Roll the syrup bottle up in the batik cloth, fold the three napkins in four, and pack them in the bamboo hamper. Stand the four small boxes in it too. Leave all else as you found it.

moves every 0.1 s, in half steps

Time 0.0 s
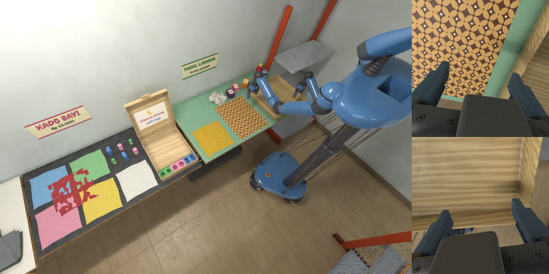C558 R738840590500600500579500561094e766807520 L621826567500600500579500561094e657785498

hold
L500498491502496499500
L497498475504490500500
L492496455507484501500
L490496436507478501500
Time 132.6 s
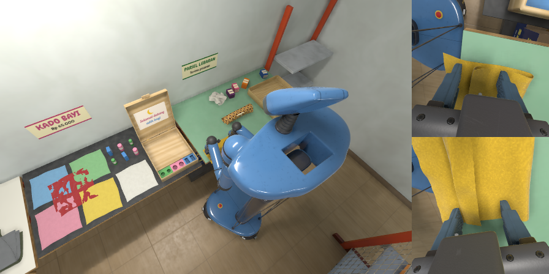C558 R576870470501600499446501584060e637821421 L527870436501600497446503584056e548821361

hold
hold
R500496500 L500494500
R500486500 L500484500
R500474500 L498474501
R500466500501500502497 L498466501502500499497
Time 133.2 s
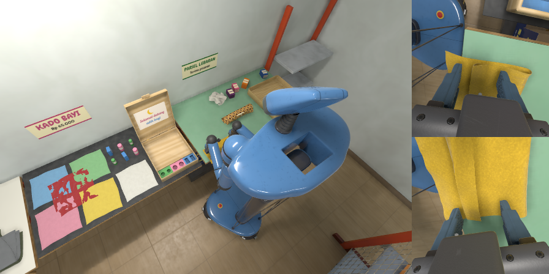C558 R576867470501600498446502584060e637822422 L527866436501600497446503584056e547822362

R499468503506500504500 L499466503508500503500
R497472504512500507492 L497472504513500509500
R497476504519502513500 L496478506519500513494
R496478506523502516495 L495478509525500515492
R495480504526500517500 L494480511526500517500
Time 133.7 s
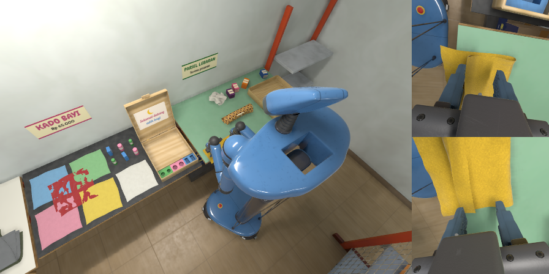C558 R575859472490599514448483584047e642821418 L526858438491599514447483583045e549821356

R495482504526500517495 L493482514526500519496
R494484505525500515500 L492486515526502517500
R494488507522500514500 L491488513524502513500
R495494504517500512500 L493494510519500511500
R499498503512500507500 L497496508512500507500
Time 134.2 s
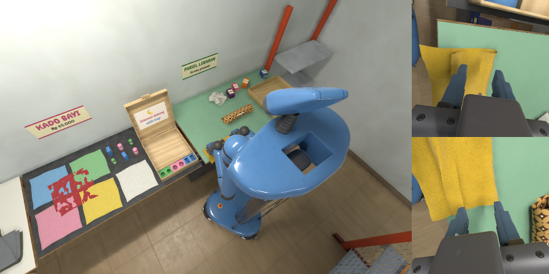C558 R574856473479592532451462578042e652820412 L524855441480592533451461578041e550820345

R498498501 L498498505506500504500
R498498501503500501497
hold
hold
hold
R502500499
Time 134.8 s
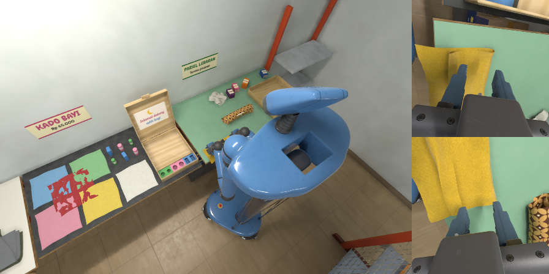C558 R574855473478591535452458577039e653820411 L524855442478591536452458577041e551820344

hold
hold
hold
B496500500
B483500499
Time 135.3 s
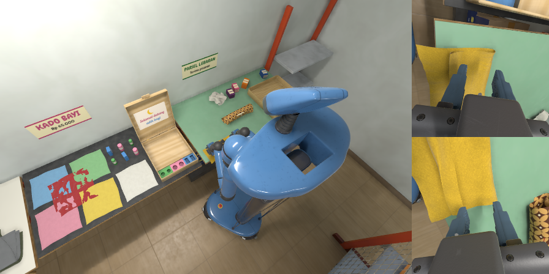C558 R574856473478591535452459577039e653820411 L524856441478591535452459577041e551820344

B467501499
B455502499
B452502499
B457501499
B471501499
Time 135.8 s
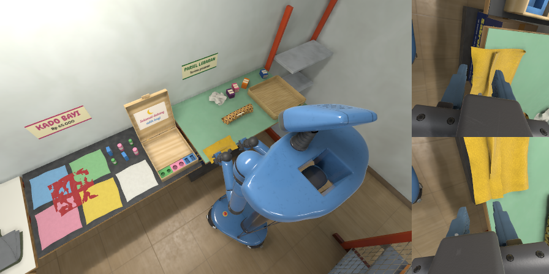C558 R586855453478591536452458577039e665820392 L536855421478591536452458577041e562820325

B489501500
L492508515
hold
hold
hold
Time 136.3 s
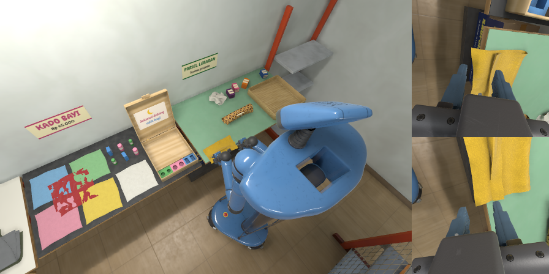C558 R586856453478591535452459577039e666820390 L536856422479591535452459577041e563820323

hold
hold
hold
hold
hold
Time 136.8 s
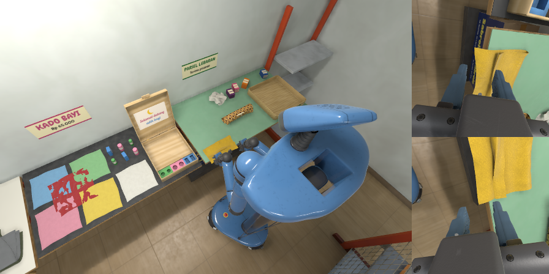C558 R587855452478591535452458577039e666820389 L537855420478591536452458577041e563820322

R502506499505500502500 L501506497504500503500
R506510493512500507500 L506510493511500508500
R509516491517500512500 L508516489519500511500
R508522494522500514500 L507522492524500513500
R505526497527500516500 L503526496526498517500
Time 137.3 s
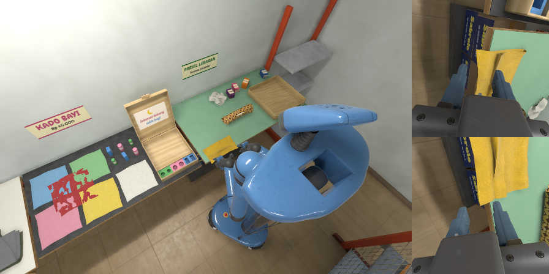C558 R588860450470582548457443570039e675817386 L538860419470582548456443570041e563817313

R503528501528498518500 L500526500528498518500
R500526504528498518500 L499526503529500520500
R498524505528500518500 L499526503528500518500
R496524506526500519500 L498524505526500517500
R497524508524498518500 L495524509525500515500
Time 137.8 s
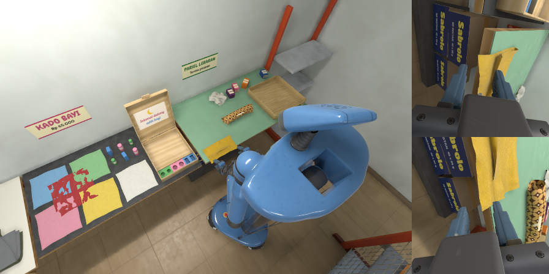C558 R588867452458561567468421552039e686814386 L538867420458561567467421552041e558813303

R492522515522500514500 L492522515522500514500
R487518519519500511500 L487518519519500513500
R485508520511500508500 L486510522
R486502522504500503500 L488502521
R488498521 L488496521
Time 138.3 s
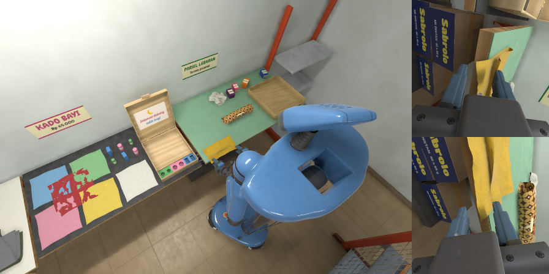C558 R584870457453550573473413542039e683815387 L534870425454551573473414543041e558815306

R487498519 L487498519500500500500
R490498516 L487498515
R493498512 L492498511
hold
hold
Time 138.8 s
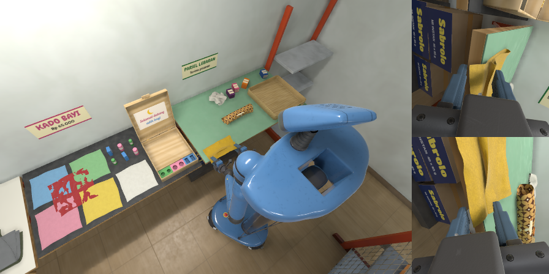C558 R582870460454550573473414542039e679816386 L532870428454550573473414543041e560816309

L500500500
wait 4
R499500498 L501500497
hold
hold
hold
R500500500500500500461 L500500500500500500460
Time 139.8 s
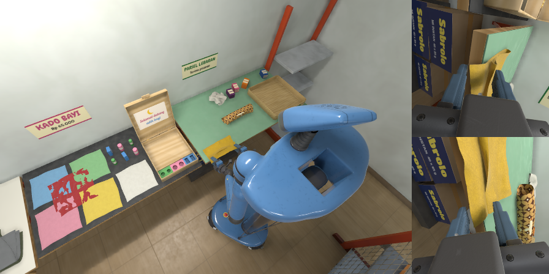C558 R582870460454550573473414542039e679816386 L532870428454550573473414543041e560816309

L500500500500500500460
L500500500500500500460
hold
hold
L500498500500500500470
hold
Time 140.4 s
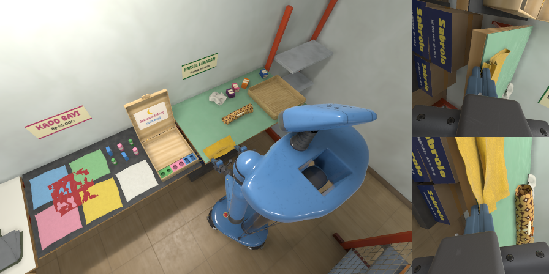C558 R582869460453550573473413542002e679816386 L532869428454550573473413542001e560816309

hold
L500504500500500500500
hold
hold
R502492499496500497500 L500492500495500498500
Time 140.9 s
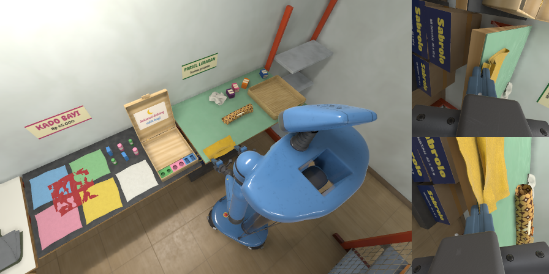C558 R582869460453550573473413542002e679816386 L532869428454550573473413542001e560816309

R503478501493500494500 L498476501492500497500
R498458505490502493500 L494458505491500495500
R495446509488502493500 L493446508490500493500
R492438515488500493500 L490438516488500493500
R488436521488500493500 L486436522488500493500
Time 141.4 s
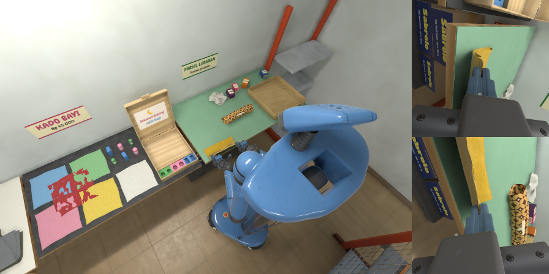C558 R581856462457560568468420551002e677817385 L530856431457559568468420550001e562816311

R483436526487500491500 L484436527487500491500
R480438529487500491500 L480436529485500492500
R481438531487500491500 L480436529485500492500
R482436528487500491500 L482436528488500493500
R483434526490500493500 L485434525490500493500
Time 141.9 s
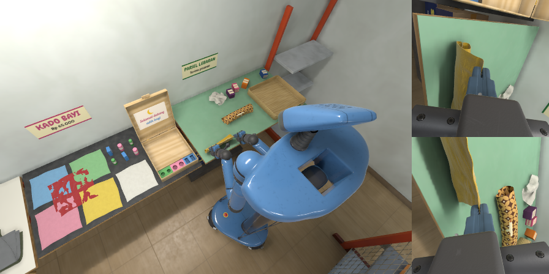C558 R576838470462571560462429560002e663820391 L526838439462570560463429560001e563820326

R484432523494500496500 L486432522494498496500
R486430522496500497500 L485430520495498498500
R488430521496500497500 L487430519495500498500
R487432519496500497500 L488432521496500497500
R487430519496502497500 L488432521496500497500
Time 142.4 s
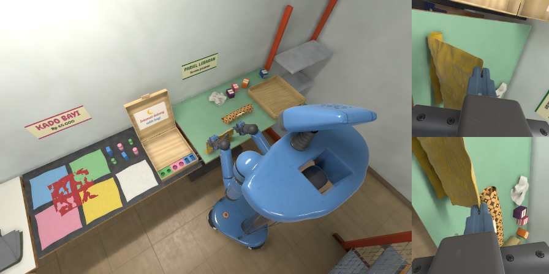C558 R573821475464574557460432562002e648821401 L523821444464574557461432562001e559821345

R487430519496502497500 L487430519496500497500
R489430519496500497500 L488428517496500497500
R490434516496500497500 L490432516495500498500
R492440515496500497500 L492438515
R494452511496500497500 L494452511497498499500
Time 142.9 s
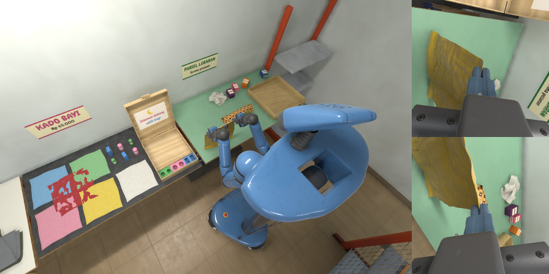C558 R570802481466576555459436565002e631818415 L519801449465576555460435565001e553818366

R496466506497500499500 L496466506
R496482502 L497482504499500498500
R500494500
hold
hold
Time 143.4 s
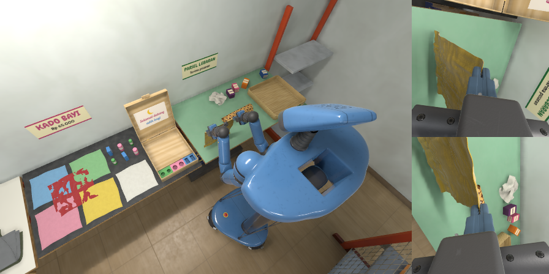C558 R569798481466577554459436565002e627816418 L519798449466577554459436565001e552816371

hold
hold
hold
hold
hold
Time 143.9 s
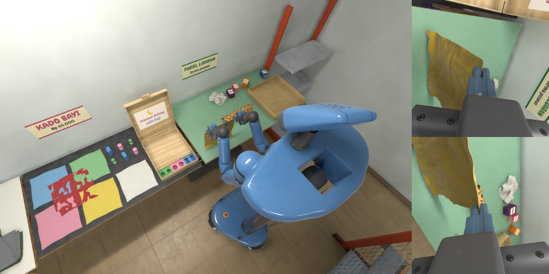C558 R569798481466577554459436565002e627816418 L519798450466577554459436565001e552816371

hold
hold
hold
hold
hold
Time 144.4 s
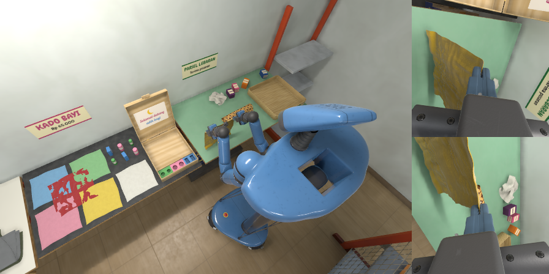C558 R569798481466577554459436565002e627816418 L519798450466577554459436565001e552816371

hold
hold
hold
hold
hold
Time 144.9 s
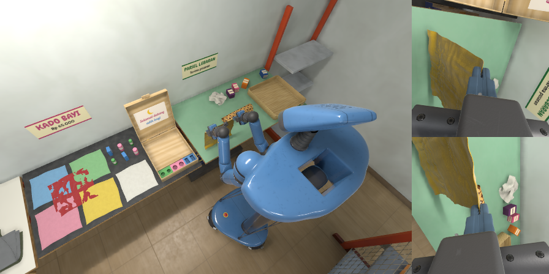C558 R569798481466577554459436565002e627816418 L519798450466577554459436565001e552816371

hold
hold
R497506504497500499500 L499506503
R494514507 L496514506497500499500
R492522511496500497500 L492524511496500497500
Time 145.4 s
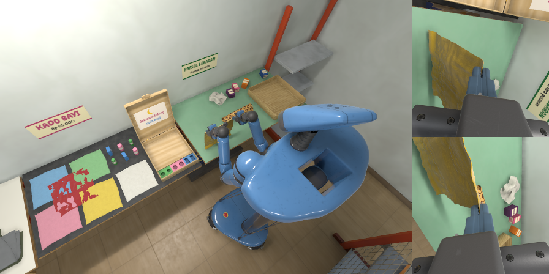C558 R568801482466578553459437566002e627816418 L518800451466578553459437566001e552816370

R489528514496500497500 L489530514496500497500
R487532519494500496500 L488534517494500496500
R486532522491500495500 L487532519491500495500
R484532523491500495500 L484532523490500493500
R485532525491500495500 L483532526492500493500
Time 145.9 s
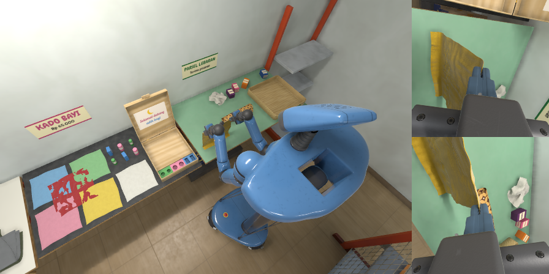C558 R565809487469582548456443570002e626815421 L515809455469582548456443569001e550816372

R483530526491500495500 L483530526493500494500
R485530525492498493500 L485530525491502495500
R485532525492500493500 L485532525491500495500
R485530525491500495500 L485530525493500494500
R483530526492500497500 L483530526493500494500
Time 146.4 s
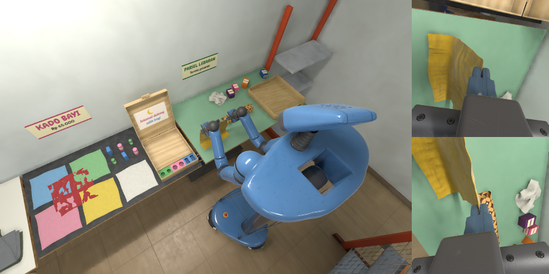C558 R560818495474588541453452574002e623813425 L510818463474587541453451574001e547813377

R481532526494500496500 L481532526493500494500
R482532528494500496500 L480532529494500496500
R480532529494500496500 L482532528494500496500
R483532526494500496500 L484532527494500496500
R486532522494500496500 L485532525494500496500
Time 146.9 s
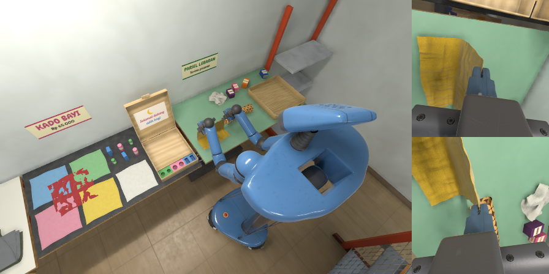C558 R555827503477591535452458577002e619810431 L505828471478591535451458577001e544810383

R489534519494500496500 L488532517494500496500
R493534512494500496500 L493534510494500496500
R497536504500500500500 L497536504500500500500
R503538496506500504500 L501538497506500504500
R506538489509500505500 L507540490510500507500
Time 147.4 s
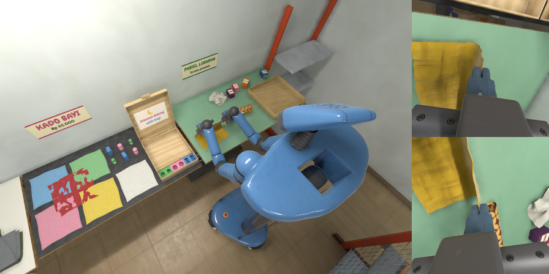C558 R554838505478591535452459577002e620810431 L504838473478591535451458577001e544810383

R508536485511500506500 L509538487512500507500
R510536484513500509500 L510536484512500507500
R510534484514500511500 L510532484513500509500
R512532483515500508500 L511532481513500509500
R513530481515500508500 L513530481515500508500
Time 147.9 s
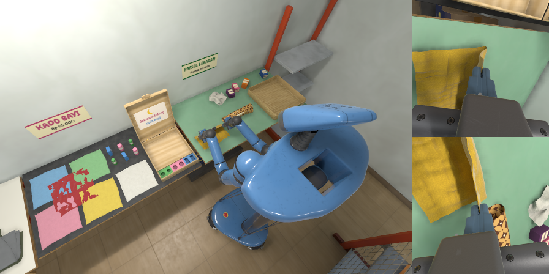C558 R557848500471584546455445571002e629816420 L507848468471584546455446571001e550816370

R514526478513500509500 L514526478515500508500
R514522478513500509500 L514522478513500509500
R511516481512500507500 L511516481511500508500
R509510487509500505500 L509510487509500505500
R504506494 L506506493
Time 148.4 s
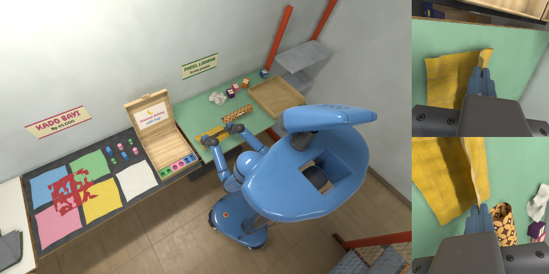C558 R560852495466577554459436565002e638820411 L510852463466577554459436565001e555820357

hold
hold
R500500500
hold
hold
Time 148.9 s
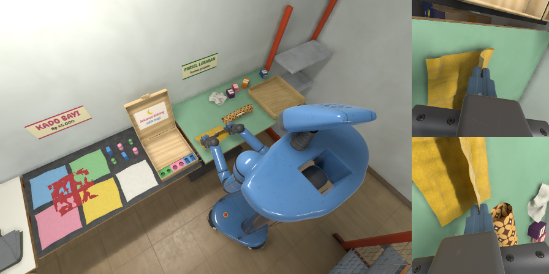C558 R560853495466577554459436565002e638820410 L510853464466577554459436565001e555820357

R504504498504500503500 L501504497504500503500
R505510496504500505500 L505510496504500505500
R507516492507500506500 L509516491507502506500
R509520491512500507500 L510520489512500507500
R512522488513498509500 L511522486515500508500
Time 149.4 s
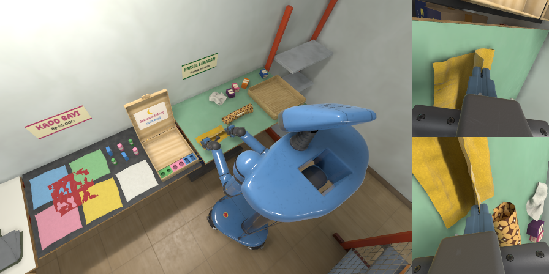C558 R562857494462571559462430560002e642821406 L512857462462571560462429560001e557821351

R513524485513498509500 L513524485513500509500
R514526487513500509500 L513526485512500507500
R512526488512500507500 L514526487512500507500
R512524488512500507500 L512524488512500507500
R510522489511500506500 L512522488510500507500
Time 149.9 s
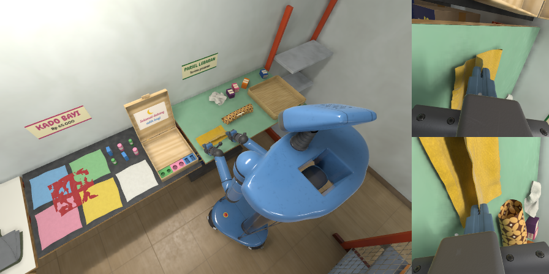C558 R565864490457561567467420551002e650821399 L515863458457561567468421551001e560821342

R509518491509500505500 L510518489509500505500
R506512493504500505516 L506512493506500504516
R501504497 L501504497
R499496503 L498498501
R498492505 L497492504
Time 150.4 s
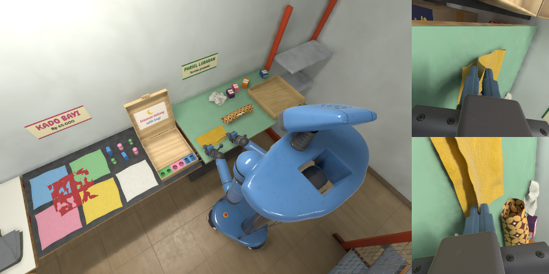C558 R566865489455558568469418549010e652821398 L516865457456558569469418549016e560821339

R498492505 L498490505
R499494503 L497494504
hold
hold
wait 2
R503500496502500499500 L503500496
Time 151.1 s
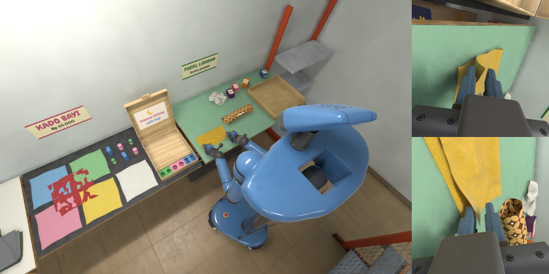C558 R565864490456558569469418549018e652821398 L515864458456558569469418549017e560821340

R506500493 L507498492
R509498487 L509498487
R511496481500502500500 L511498481
R515496475 L514496478
R516494473 L515494475
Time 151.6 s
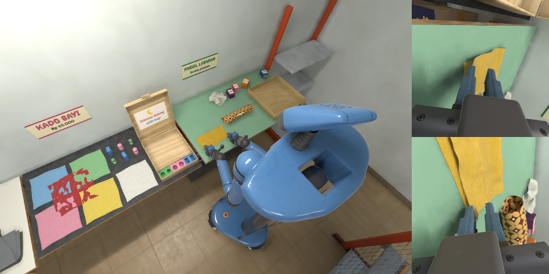C558 R568864486456557569469418549018e655821395 L518864454456558569469418549017e561821335

R518482472496500497500 L515484471497500499500
R516470473494502496500 L512474468495502498500
R509468481487508501500 L504472476489506501500
R498472490480516505500 L497472484485512505500
R489474496475520507500 L492472488479518508500
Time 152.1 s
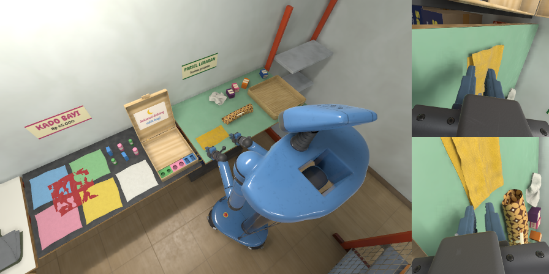C558 R571857480460564566473423558018e658821393 L520857447459562567473422556017e563821330

R483474497473522508500 L493474490476522509500
R480474496475522507500 L491474491476522509500
R478474495475522507500 L490474489476520509500
R478476495475524507500 L491474486476520509500
R475480494473522508500 L492476488476522509500
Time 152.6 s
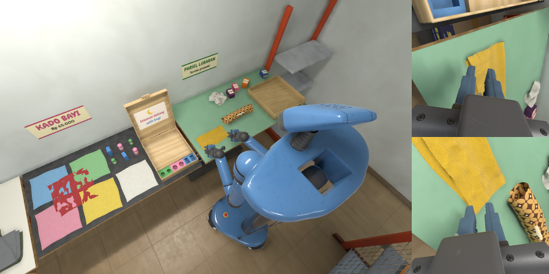C558 R566850479468576557494439579018e649821400 L518850443466573559493436576017e562821334

R473484495473522508500 L490478489476522509500
R474488497475522507503 L489478490476522509500
R475492498476524505500 L489480490478522510500
R478496499478526504507 L491480491480522509504
R478498499481528502500 L491480491483526510500
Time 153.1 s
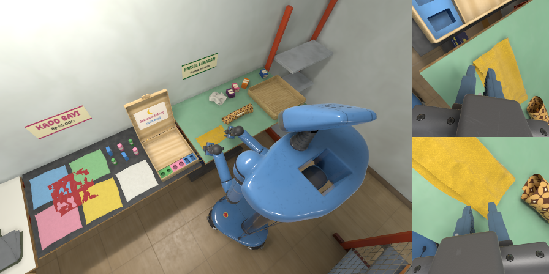C558 R559847478474586544516459590025e637820409 L515845441470582549516454587017e560822341

R477500498483530501504 L490480493485528509507
R478500499483530501500 L489482494485528509500
R478500501483530501504 L488482497485528509504
R477498502483530501500 L487484500485528509500
R474498501483530501504 L487484500486528509503
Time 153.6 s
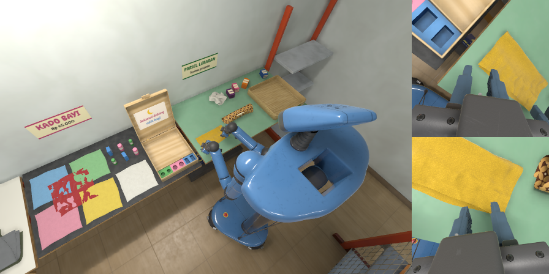C558 R553848478484592536540472587033e626816415 L512840439475586545541467585027e557821347

R474500501480530500500 L485484501486528509500
R474500501480530500504 L486484502485528509503
R475498503483530501500 L486484502485528509500
R475498503483530501504 L484486503485528509503
R473500504483530501500 L484488503485528509500
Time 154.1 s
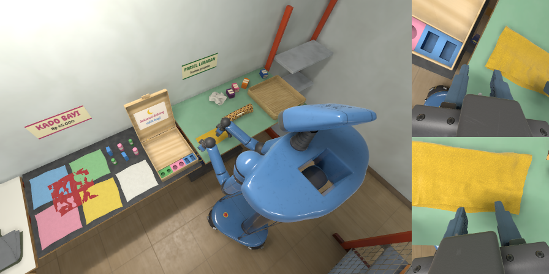C558 R545847479492597522566488574045e614810423 L508835440479590538567485573036e553820355

R471500505483530501504 L482486504486528509500
R473498504483528501500 L483488506486528509500
R475498503485526501500 L485490505488524508504
R479500503489520501500 L488492503490518507500
R486500502492514502500 L492496502494514505500
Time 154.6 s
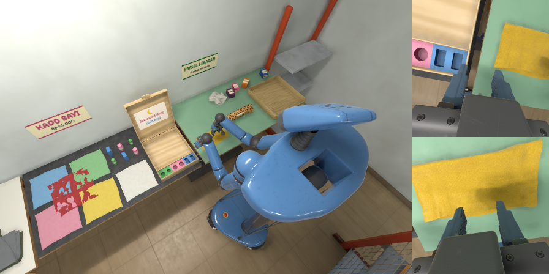C558 R539848480496599510582498557049e606803430 L504833441480592533582497557040e549818362

R493498499 L496498502
hold
R501498497500500500500
R502500499
R498502501
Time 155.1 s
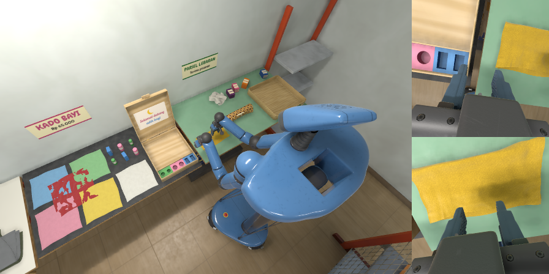C558 R537847480496600508585500553049e605802430 L503832442480593532585500553040e548818362

R495516504
R494534507497500499505
R493552512494500496500
R489560514492500497507
R492558511494500496500
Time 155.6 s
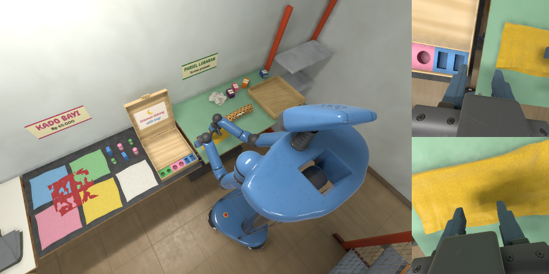C558 R536856482497600505585500553050e602799434 L503832442480593532585500553040e548818362

R495552509494500496500
R498540505
R499530503
R500518500500500500500
R499508498
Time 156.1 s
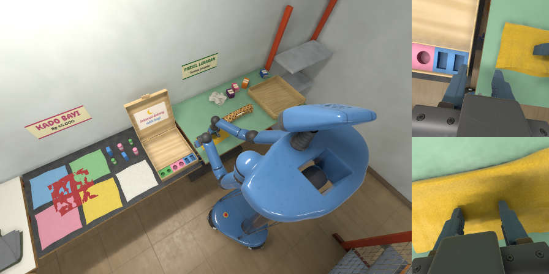C558 R535868483500600501585500553056e598794437 L503832442480593532585500553040e548818362

R499504498
hold
hold
hold
R500502500
R500504500
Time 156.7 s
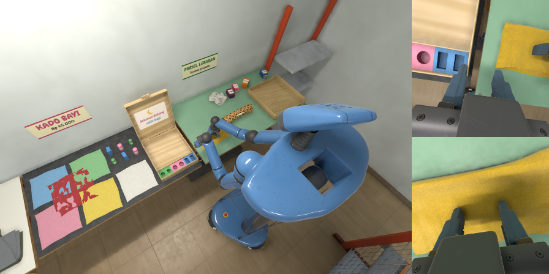C558 R534869483500600501585500553056e598794437 L503832442480593532585500553040e548818362

hold
R500502500
R500502500
R502504499
hold
